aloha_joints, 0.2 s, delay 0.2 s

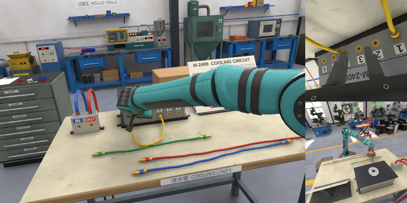R joints -30 13 94 -51 55 82, 832 281 937, 66 -35 -67, 47 88 1, 30. Camera -12 447 1344, 91 -22 -36, -26 -96 -7
[-0.522, 0.229, 1.641, -0.882, 0.955, 1.436, 0.28]

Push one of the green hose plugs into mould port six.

[-0.503, 0.200, 1.692, -0.892, 1.216, 1.699, 0.28]
